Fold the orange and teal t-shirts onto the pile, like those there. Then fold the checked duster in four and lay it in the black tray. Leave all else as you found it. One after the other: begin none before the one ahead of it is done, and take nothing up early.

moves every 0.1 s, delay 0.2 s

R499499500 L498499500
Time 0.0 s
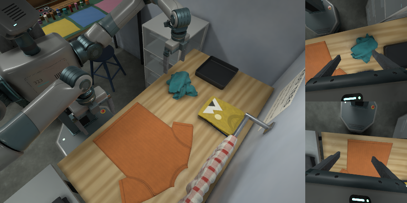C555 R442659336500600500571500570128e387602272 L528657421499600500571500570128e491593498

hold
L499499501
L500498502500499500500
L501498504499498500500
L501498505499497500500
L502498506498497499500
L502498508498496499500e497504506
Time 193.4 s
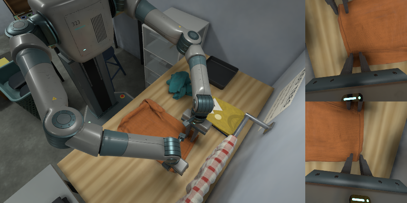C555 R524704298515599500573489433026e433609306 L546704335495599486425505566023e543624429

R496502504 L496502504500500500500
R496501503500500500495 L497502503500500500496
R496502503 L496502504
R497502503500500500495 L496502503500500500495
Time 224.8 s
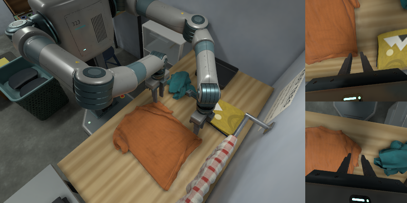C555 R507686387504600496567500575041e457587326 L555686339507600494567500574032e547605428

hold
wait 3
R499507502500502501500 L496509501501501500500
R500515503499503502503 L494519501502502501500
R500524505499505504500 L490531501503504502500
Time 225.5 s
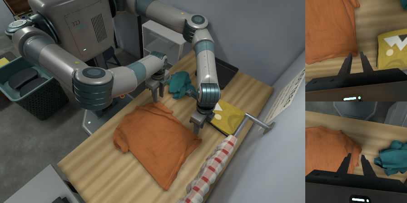C555 R507686386504600496567500574041e457587326 L555686339507600494567500574032e547605428

R502528505499505505500 L490535500503505502500
R501528506499505505500 L489535500502505502500
R501524505499504504500 L490530500502504502500
R500514503499503503500 L493518501
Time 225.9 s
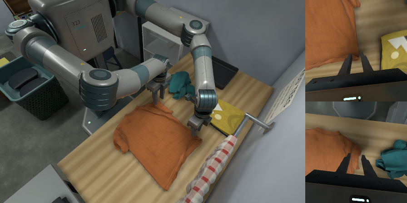C555 R508693388500600496570503571044e460592329 L552695339504600497570499572032e544610425

R499506501
hold
hold
hold
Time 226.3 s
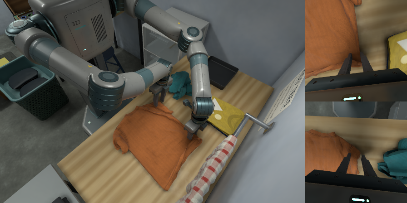C555 R508699389495600495573507568044e463597332 L550703339502600498572499569032e542615423

L499500500
R499500500 L499501500
R499501500 L499502500
R499502500 L499502501
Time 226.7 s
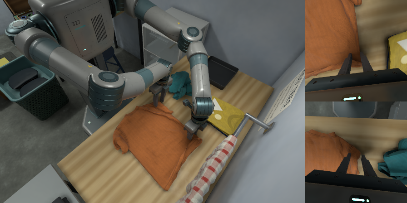C555 R508700389495600495573507568044e463598332 L550703339503600498572499569032e542616423

R499502500 L499503501
R499502501 L499503501
L499503500
R499502500 L499502500
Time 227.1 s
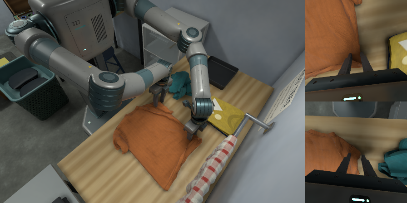C555 R508700389495600495573507568044e463598332 L550704339502600498572499569032e542616423

L499503500
hold
R499500500 L499502501
R499501500
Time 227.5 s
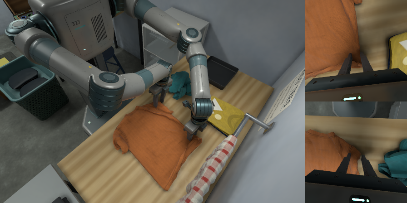C555 R508701389495600495573507568044e463599332 L550705339502600498572500569032e541617423

hold
R499501500
R499501500
R499501500
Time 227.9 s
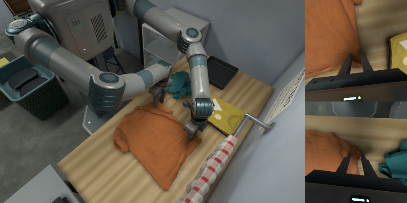C555 R508702389495600495573507568044e463599332 L550705339502600498572500569032e541617423

R499501500
R498500499 L498502500
R497500498500500499494 L497502499500500499495
R496500497 L497502498
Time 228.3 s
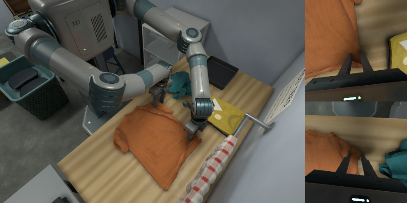C555 R508702389495600495573507568044e463599332 L550705339502600498572500569032e541617423

R495500496500500500492 L496503498500500500495
R496500496 L496502498
R496500496500500500493 L496502499500500500496
R496501497 L496502498
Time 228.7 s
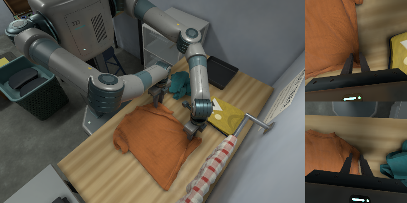C555 R507703388496600495573507568030e462599331 L550705338503600498572500569022e541617422

R495502497500500500493 L496502498500500499495
R495502496 L495503498
R495502496500500500494 L496502498500500500496
R496502497 L495502498
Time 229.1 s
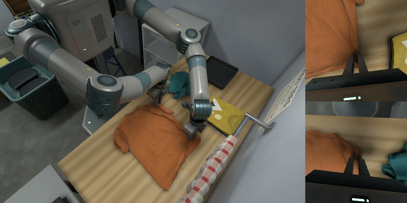C555 R506703387496600495573507568016e461600330 L549705338503600498572499569013e541617422

R496502498500500500495 L496502498500500500495
R497502499500500500495 L496503499500500500495
R498503499
hold
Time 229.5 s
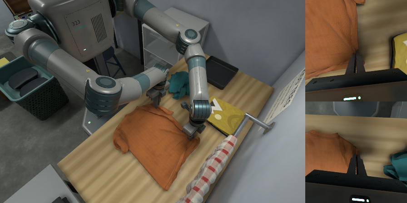C555 R504704385496600495573507568004e460600329 L548705337503600498572499569004e540617421

L498502500
R499501500500500500490 L498502500500501500490
hold
L498503500
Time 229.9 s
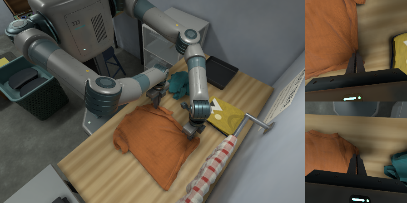C555 R504704385496600495573507568004e460600329 L548705337503600498572499569003e540617421

R499502499 L498503501500500500500
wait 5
R497497499503500498500 L497498500501500497500
R496492498506500496500 L496494499502501494500
R495488497508500493500 L495490498503501490500
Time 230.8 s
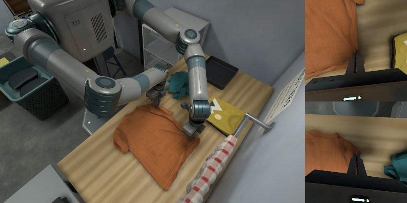C555 R504704385496600495573506568004e460600329 L548705337503600498572499569003e540617421

R493484495510500491500 L493486496504501489500
R490483492511500490500 L491484494505501487500
R486483488513500489500 L488485490505501486500
R482486484514500488500 L484487486506502484500
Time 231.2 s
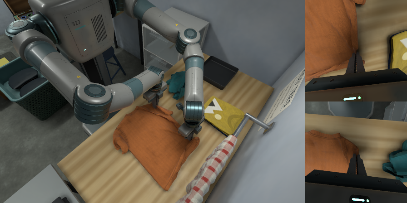C555 R503701384504600504573494568004e454599322 L547702336514599501572489568003e539615419

R480488481516500487500 L482490483506502483500
R478493480516500486500 L480494482506503482500
R478498480516500486500 L481497482506503482500
R480503482515500487500 L483501484506503483500
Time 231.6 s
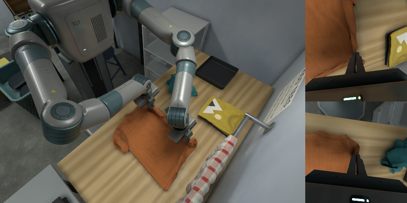C555 R497696378519596521570472566004e435601307 L541698331532595507570471565003e531611409

R484506485514500488500 L485504487506503484500
R488508490513500489500e449520485 L489506491505503486500
R492509494511501490500e459518490 L492507495504504487500
R495509498510501491500 L496507498504504489500
